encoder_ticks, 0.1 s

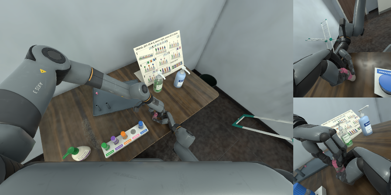R joints -22 16 -28 87 -40 16 115, 421 -61 40, 24 88 -40, 97 -26 1, 21, tips 18 27 124, 25 65 125, 6 64 125, -13 42 57. L joints 81 31 -122 86 -25 19 90, 421 -57 78, 1 3 -100, 21 98 3, 15, tips 19 -32 123, 25 -63 125, 6 -62 125, -13 -42 57. Torso joints 738. Base. Head 0 57. Camera 120 0 729, 55 0 -84, 0 -100 0
1793,2233,1726,3034,1590,2233,3358,21,18,27,124,25,65,125,6,64,125,-13,42,57,2973,2405,662,3021,1760,2259,3072,15,19,-32,123,25,-63,125,6,-62,125,-13,-42,57,738,0,0,2048,2047,2696

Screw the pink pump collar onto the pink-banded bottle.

1795,2236,1725,3031,1591,2235,3360,6,24,76,97,23,38,114,6,40,112,-13,42,57,2974,2406,662,3022,1761,2261,3071,0,23,-74,98,23,-37,113,6,-38,111,-13,-41,57,738,0,0,2048,2046,2696
